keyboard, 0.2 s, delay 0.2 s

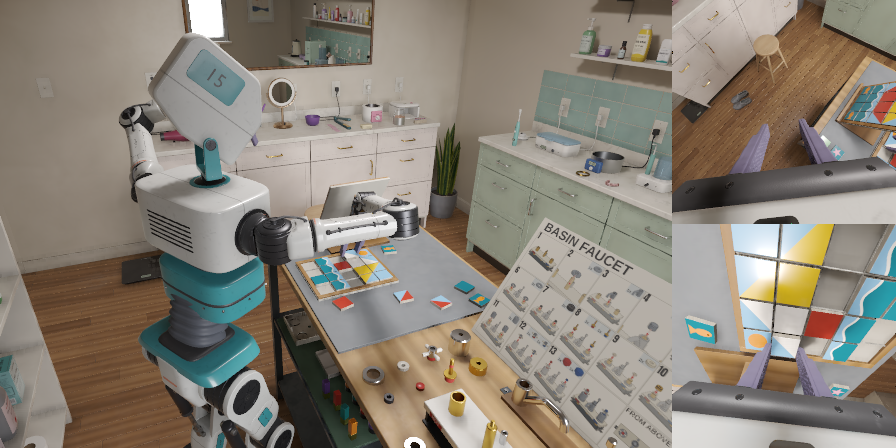R 56 806 1400, -17 90 39, -92 0 -39, 46. L -320 479 1630, 18 87 46, 93 0 -36, 55. Base. Camera 850, 0 45 89, 100 -1 0

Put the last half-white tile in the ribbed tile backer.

R> r1 s1 x10
